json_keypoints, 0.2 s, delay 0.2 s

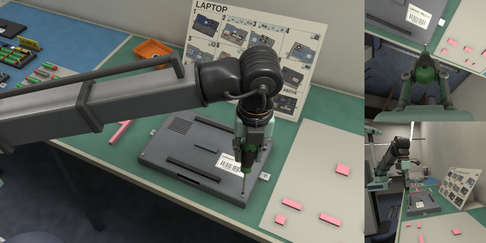R 394 -734 208, 0 0 -100, 41 -91 0, 31. Base. Camera -59 -847 820, 58 35 -74, 46 -88 -6
{"arm": {"points": [394.0, -734.0, 328.3, 383.4, -710.4, 208.4, 404.3, -756.8, 208.2]}, "base": [0.0, 0.0, 0.000]}

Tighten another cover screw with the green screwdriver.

{"arm": {"points": [390.9, -731.7, 329.1, 369.7, -732.2, 209.2, 411.3, -731.2, 209.1]}, "base": [0.0, -0.2, 0.000]}
